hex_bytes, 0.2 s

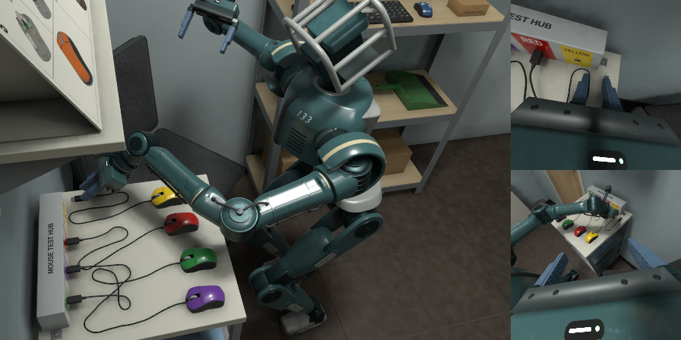R -65 713 1149, -32 57 -76, -93 -6 35, 110. L -332 987 835, -71 68 -21, -28 0 96, 25. Base. Camera 1051, 8 72 69, 99 -10 0

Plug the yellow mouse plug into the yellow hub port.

8008008008008008000007CE8F37D88028067DCC6A800800800
